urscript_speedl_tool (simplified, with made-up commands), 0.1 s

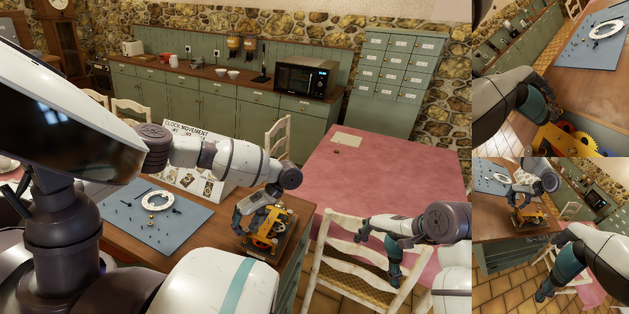R 384 587 511, 0 100 -1, -21 1 98, 119, tips 21 -14 152, 30 130 154, 6 130 155. L 66 737 761, -3 100 -2, 93 4 36, 22, tips 28 -38 152, 35 -81 155, 7 -79 153. Base. Camera 837, 2 50 86, 100 -3 0

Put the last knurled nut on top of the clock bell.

right: speedl(in_tool([0.000, 0.000, 0.000, 0.00, 0.00, 0.00]), a=5)
right: rq_move(0)
right: set_thumb([0.000, 0.000, 0.000])
right: set_index([0.000, 0.000, 0.000])
right: set_middle([0.000, 0.000, 0.000])
left: speedl(in_tool([0.005, -0.011, -0.062, 0.00, 0.00, -0.04]), a=5)
left: rq_move(200)
left: set_thumb([-0.014, 0.017, 0.001])
left: set_index([-0.011, -0.006, 0.000])
left: set_middle([0.001, -0.019, -0.001])
set_base([0.000, 0.000, 0.00])
